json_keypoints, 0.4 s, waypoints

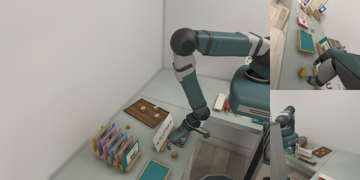R 335 201 71, 9 -9 -99, 71 70 0, 25, tips 15 19 124, 16 75 126, 7 43 74. Camera 146 840 847, 45 -71 -54, -86 -50 -6
{"arm": {"points": [323.5, 211.4, 190.0, 318.5, 184.9, 70.9, 350.7, 216.5, 71.1], "thumb": [15.1, 19.1, 124.3], "index": [15.5, 75.1, 125.9], "middle": [6.7, 43.4, 73.8]}}

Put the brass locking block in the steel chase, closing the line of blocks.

{"arm": {"points": [321.7, 213.1, 176.0, 314.3, 186.9, 56.9, 347.0, 218.5, 56.6], "thumb": [14.8, 18.7, 124.4], "index": [15.5, 74.1, 124.9], "middle": [6.7, 43.5, 73.2]}}
